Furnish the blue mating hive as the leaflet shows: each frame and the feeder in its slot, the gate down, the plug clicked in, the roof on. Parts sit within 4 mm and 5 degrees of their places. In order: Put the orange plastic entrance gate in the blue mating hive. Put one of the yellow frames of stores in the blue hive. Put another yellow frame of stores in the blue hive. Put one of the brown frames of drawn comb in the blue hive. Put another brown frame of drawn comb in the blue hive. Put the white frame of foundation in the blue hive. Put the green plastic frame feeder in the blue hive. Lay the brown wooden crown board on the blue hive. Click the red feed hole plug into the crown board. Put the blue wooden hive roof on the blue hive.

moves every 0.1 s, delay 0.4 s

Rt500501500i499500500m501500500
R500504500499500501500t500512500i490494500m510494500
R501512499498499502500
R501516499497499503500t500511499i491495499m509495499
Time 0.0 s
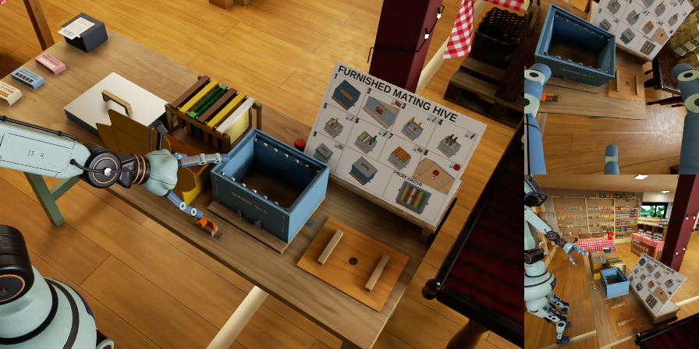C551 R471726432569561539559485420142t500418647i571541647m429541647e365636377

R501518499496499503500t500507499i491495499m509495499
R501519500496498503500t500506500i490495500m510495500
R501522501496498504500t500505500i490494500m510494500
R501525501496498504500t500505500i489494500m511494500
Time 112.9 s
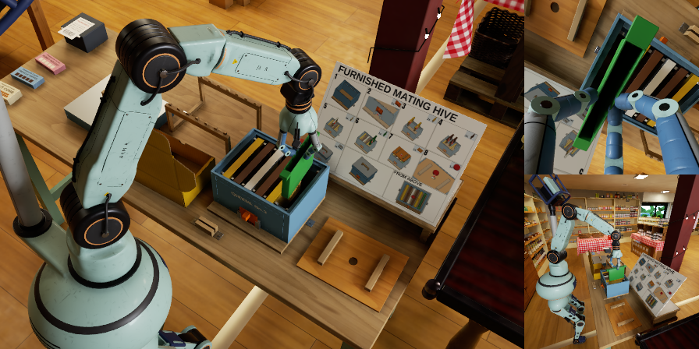C551 R526749472504600498418505557015t500474647i512506643m497507645e456648436

R501532504498505499500
R500542502
R499547500
R500547499500500500500
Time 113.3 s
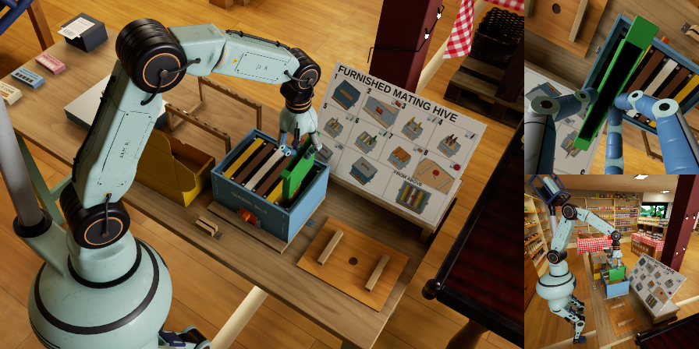C551 R527751473505600496420507560015t500474647i512506643m497507645e457650438

R500538500
R499526500
R499513499
hold
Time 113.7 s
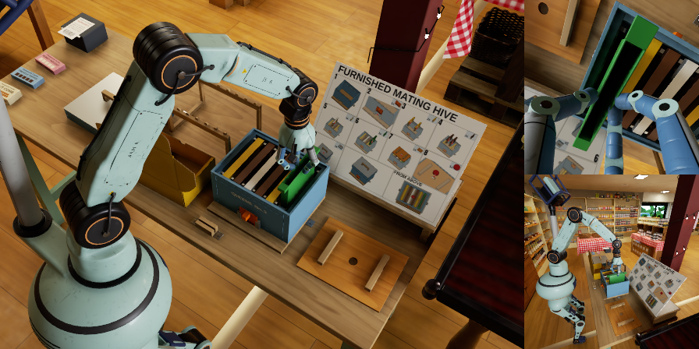C551 R527770473505600494422508562015t500474647i512506643m497507645e465656443

R500499500
hold
hold
hold
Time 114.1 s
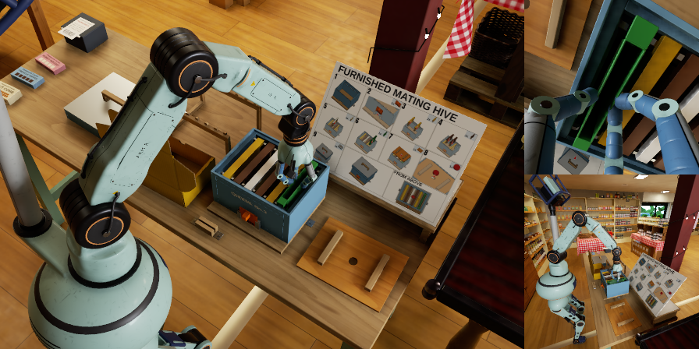C551 R527780473505600494422508562015t500474647i512506643m497507645e468659445

R501501500502501499500
R501502500505501498500
R500502499504500498500
R498502498502500498500
R499502499
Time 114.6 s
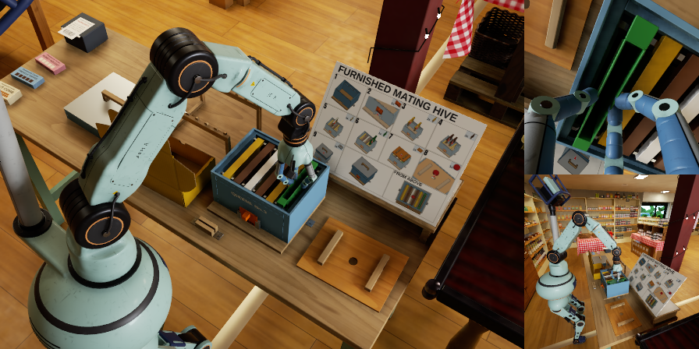C551 R527780474506600495422508562015t500474647i512506643m497507645e468659445

R499502499501500500500
R500502500501500500500
R500502500
hold
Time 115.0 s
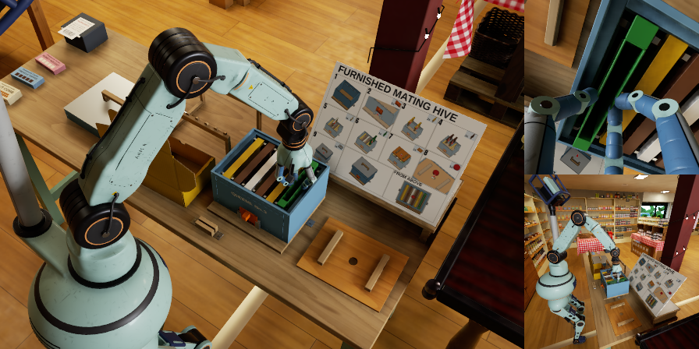C551 R527781473509600500423507563015t500474647i512506643m497507645e467658443

hold
hold
Rt500510496i499496499m503494497
Rt500499500i499500500m501500500
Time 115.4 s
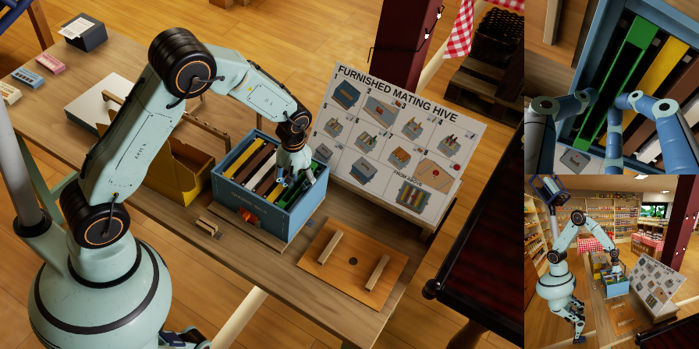C551 R527781473509600501423506563015t500474647i512506643m497507645e468658443

Rt500498500i502501500m498501500
Rt500495500i504502500m496501500
Rt500489500i510505501m484506500
Rt500488500i514507502m474510500
Rt500486501i516508503m472511500
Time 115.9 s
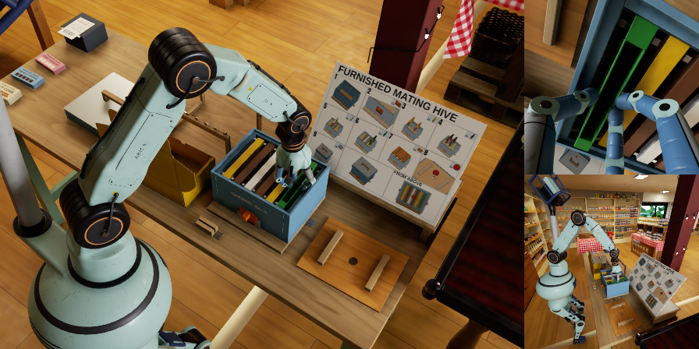C551 R527781473509600500423506563017t500474646i512507644m497508646e468658443

Rt500486502i515509504m476509500
Rt500486502i513510503
R501501499t500486502i513511504m497500501
R501498499t500485503i513512505m506497502
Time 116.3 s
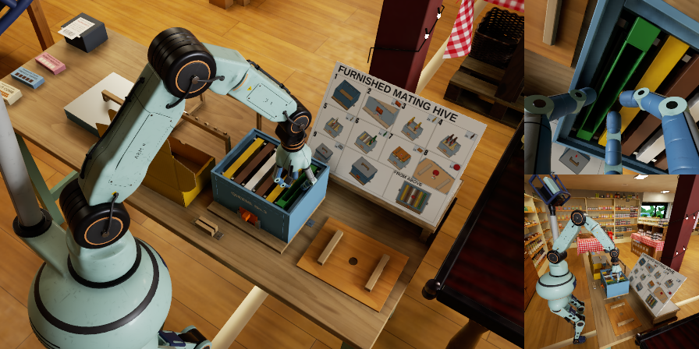C551 R527781473509600501423506563037t500470644i521510644m478514645e468658443

R500496499t500488503i511511504m509496502
R500496499
Rt500495502i504504502
Ri495496500
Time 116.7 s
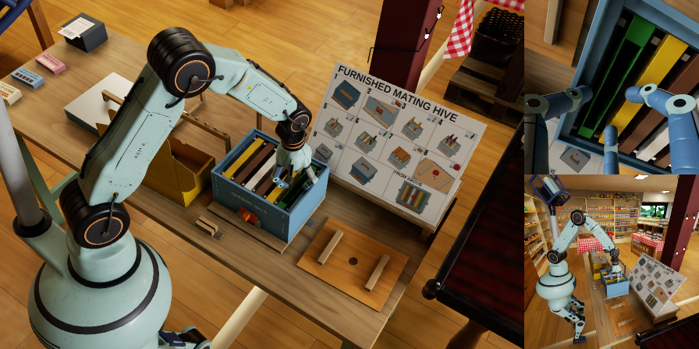C551 R527780473509600500423506563056t500462646i528516646m467518646e467658443

Rt500497501i491493499
Rt500498501i491493498
hold
Rt500499500
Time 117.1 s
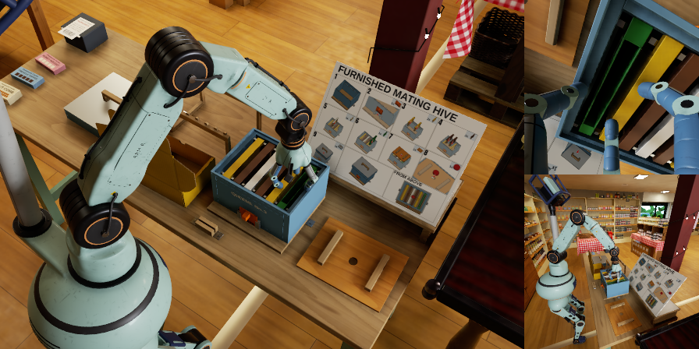C551 R526779473509600500423506563059t500460647i535522649m473515647e466657443

Rt500499500
Rt500500499
hold
Rt500501500
hold
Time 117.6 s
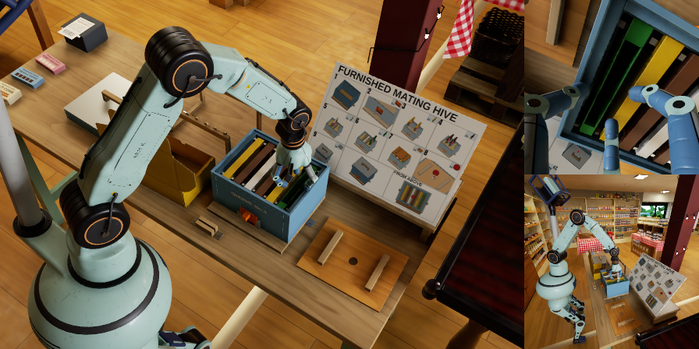C551 R527779473509600500423507563050t500462647i526516647m474515647e466657443

Rt500502501
Rt500503500
Rt500505500
R500499500t500506500i496497500m505497500
R500490500501500499500t500506500
R501479499502499497500t500507500
R504471493504498494500t500502499i498499499
R508470487505498491500t500507498i492495497m508495497
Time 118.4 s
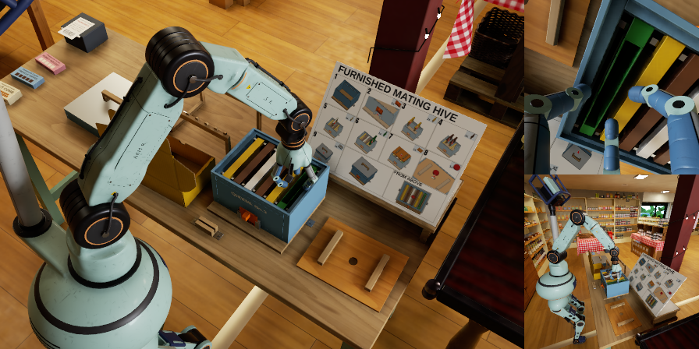C551 R527779473509600501423506563046t500467647i526515647m474515647e467657443

R515482478505498489500t500503500i499500500m500500499
R520499471504498489500m499501500
R524513467502498491500
R525522466500498493500m498501501
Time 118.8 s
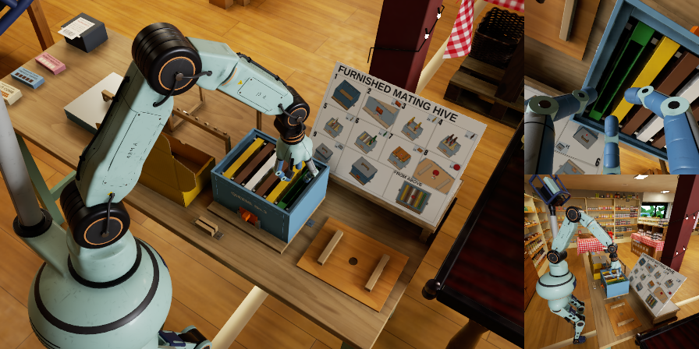C551 R529768470517598506422510562034t500473646i521512646m479512647e459650437

R525528466498498497500i501500500
R523532468496499502500
R521535474495499509500
R517537480494498514500
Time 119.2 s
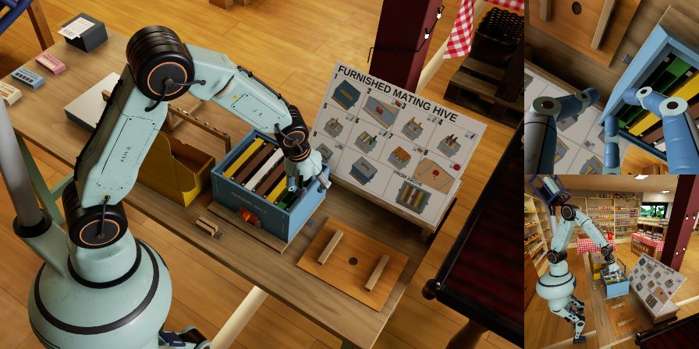C551 R539772457530595511422518560033t500475647i521513647m479513646e463651432

R512537486494498515500
R508537491495498515500
R504534495497499511500
R501529498499499507500
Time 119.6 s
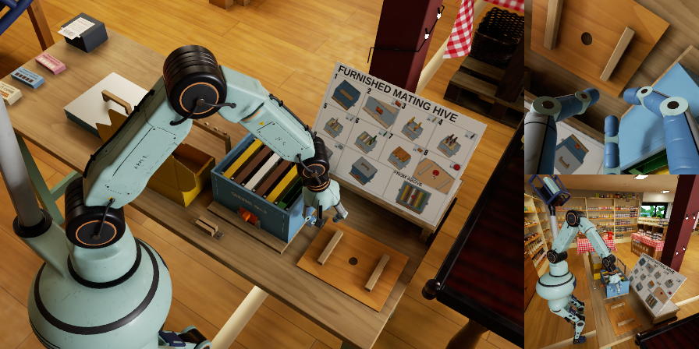C551 R548787445518598505418512556034t500475647i521512647m478512647e479662431

R500517499
R500505500
hold
hold
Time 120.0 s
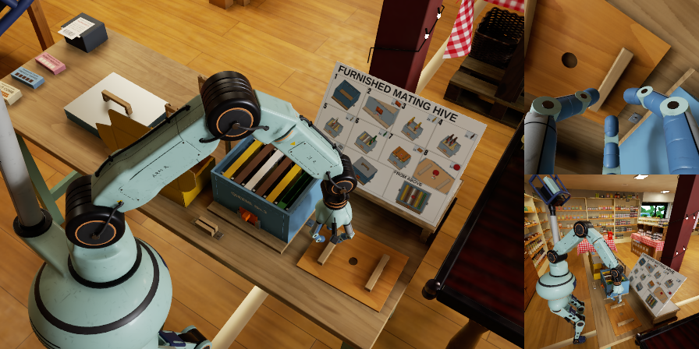C551 R550802442500600500416500554034t500475647i522512647m478512647e491677432

R501510501499501500500
R501520502499501499500
R500523501
R499520500
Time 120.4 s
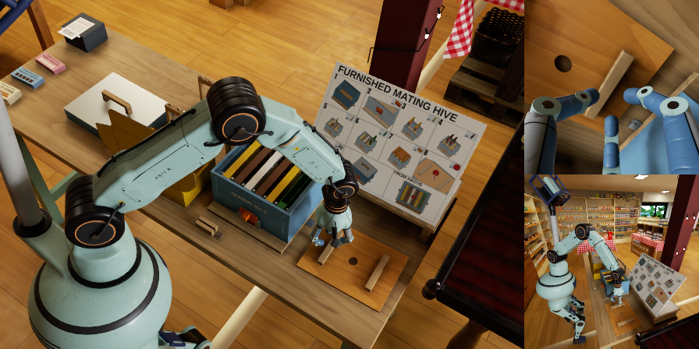C551 R550803442500600500416500554034t500475647i522512647m478512647e492677432

R500512500
hold
hold
Rt500506500i496498500m504497500
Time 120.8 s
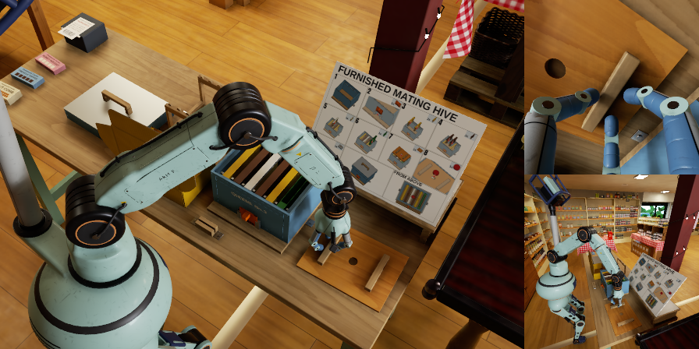C551 R550812443501600499416501555034t500475647i522512647m478512647e495683433

hold
Rt500506499i496498500
Rt500500499i496497500m504498500
Ri496497500m505497500
Ri496497500
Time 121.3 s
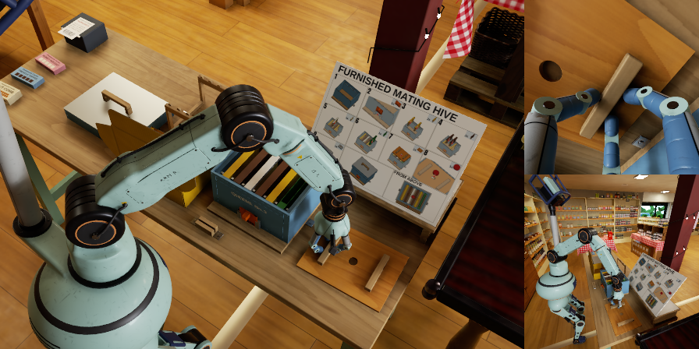C551 R551812443501600500416501555028t500478647i519511647m481511647e495684433

Ri501500500m505497500
Rm505497500
Rm506497500
Ri501500500m506496499
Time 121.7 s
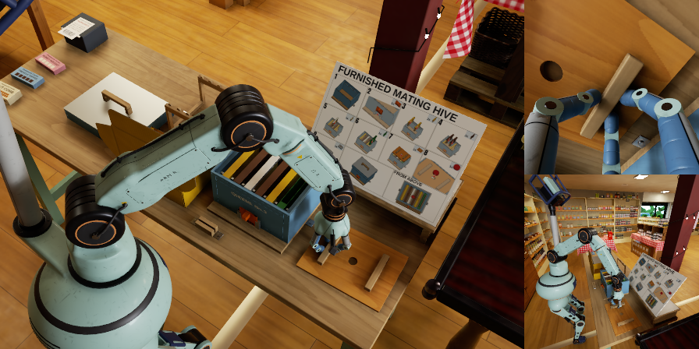C551 R550812443501600500416501555024t500477647i516509647m484509647e495684433

Rm507496499
Rm507495499
hold
Rm507495499
Rt500507497i492496496m509493494
Rt500520491i476487485m524484481
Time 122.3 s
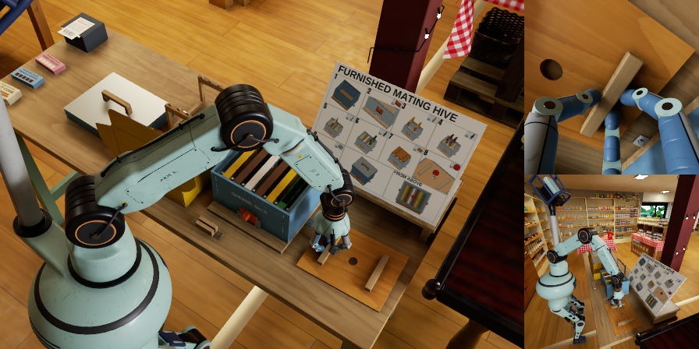C551 R550812443501600500416501555022t500477647i518510647m489508648e495684433

Rt500531482i465480471m535478464
Rt500534479i469480472m533476463
Ri471481472m531476465
Ri471481473
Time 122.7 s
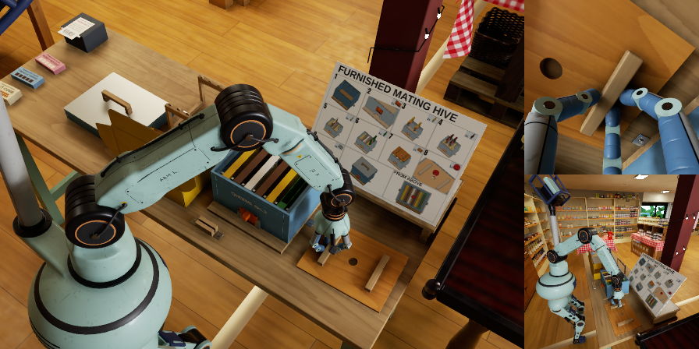C551 R550812443501600500416501555017t500477647i514508645m493507647e495684433

Rm530476466
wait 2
R500489500
R500476500
R500462501m532477464
R499452503
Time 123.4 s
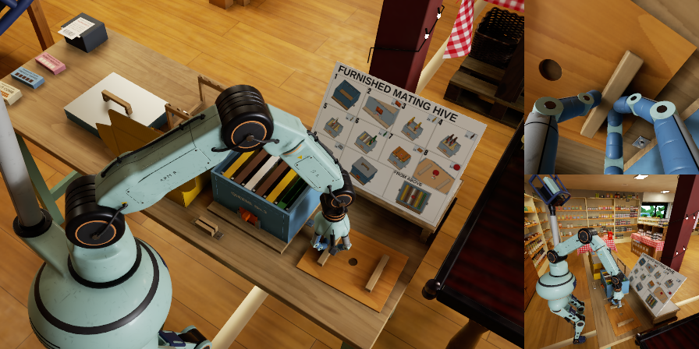C551 R550813443501600499416501555009t500479646i507507642m498507645e495684433

R499447506
R498446510
R495449516
R491452524500499501500
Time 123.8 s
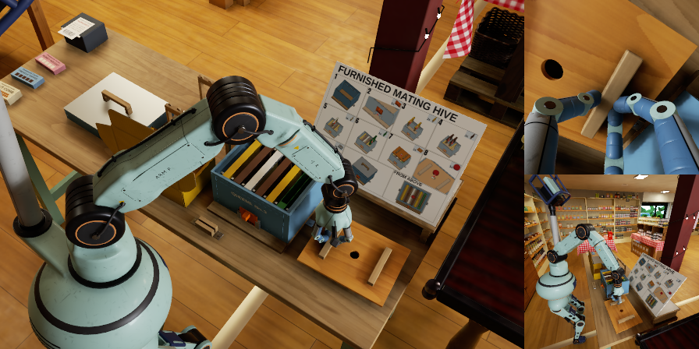C551 R550797443501600500416501555010t500479646i508507642m498507644e489674432

R486460532
R481468539
R475477542
R471482543
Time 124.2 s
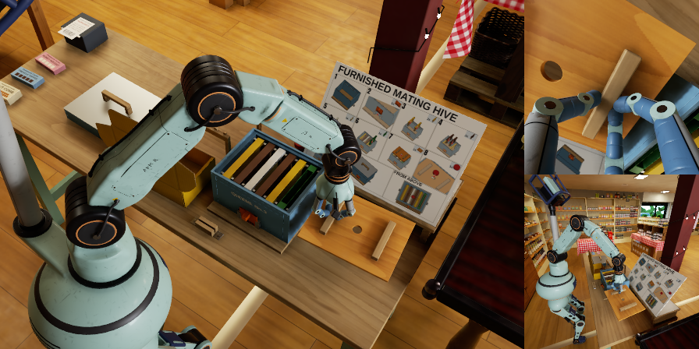C551 R547775450500600500416500554010t500479646i508507642m498507644e479663433

R466486541
R463489539500500501500
R460492536
R458494533
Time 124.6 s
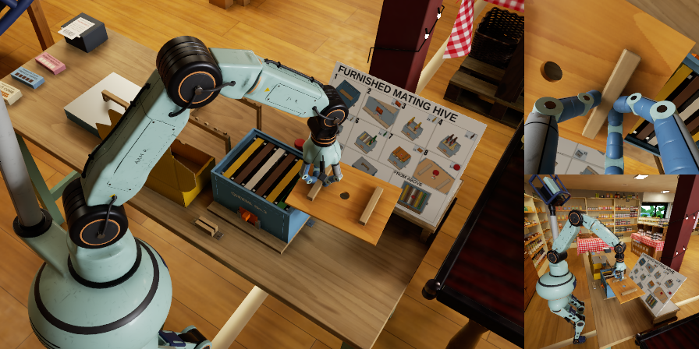C551 R537764468500600500416500554010t500479646i508507642m498507644e469657438

R454497530500499500500
R452501526
R451507521
R454512516500500501500
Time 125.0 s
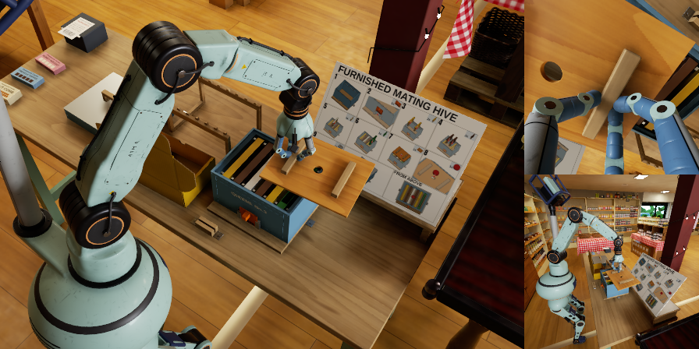C551 R519760484500600500416500554010t500479646i508507642m498507644e459652443

R467519509
R482521504
R493514501
hold
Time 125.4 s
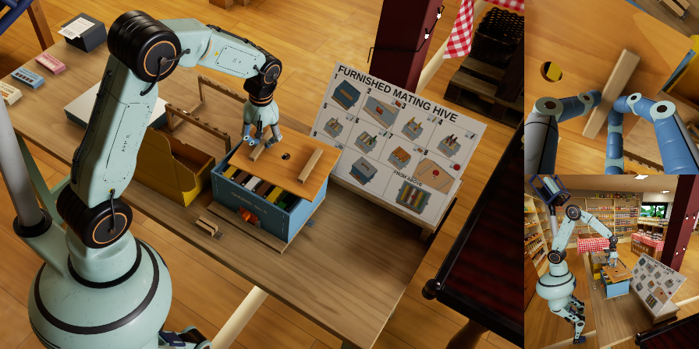C551 R498763493499600499415500553010t500479646i508507642m498507644e450649445

R500500499
hold
R500500500
R500502502498504499500
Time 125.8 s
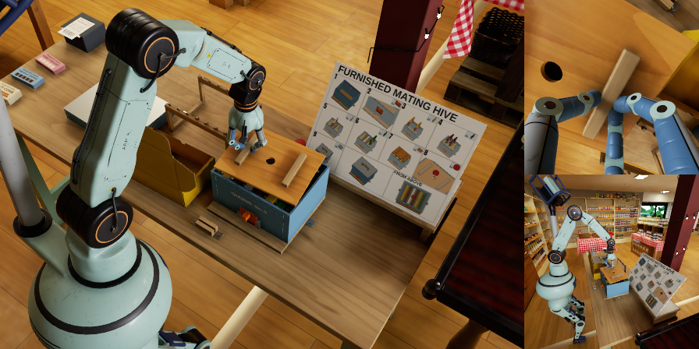C551 R493769495499600500415499553010t500479646i508507642m498507644e450650447

R501505503496508499500
R501508503496508499500
R501510502497506499500
R500509501498503499500
R500506500
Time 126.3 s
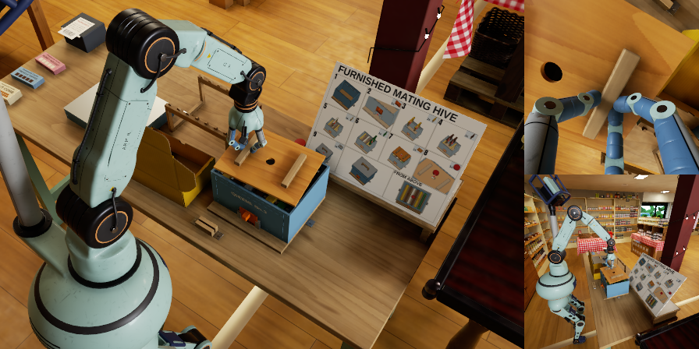C551 R493770495499600498418500557010t500479646i508507642m498507644e451651449

R503503500
R506502501
R504503501500500499500
R500505500500500498500
